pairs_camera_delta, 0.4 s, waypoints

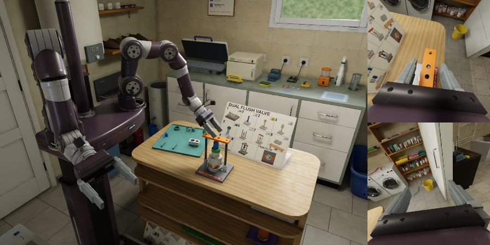R -173 176 693, 73 54 -41, -66 43 -61, 94. L 170 50 1373, 63 78 -2, -52 40 -76, 59. Base. Camera 1746, -1 -89 -45

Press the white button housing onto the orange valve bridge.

R: position x=-1 y=+0 z=+0 | L: position x=-28 y=-39 z=+57 rotation rx=-0.1 ry=+0.1 rz=+0.1 grip=+1 | base forward=+0 left=+0 turn_left=+0.0
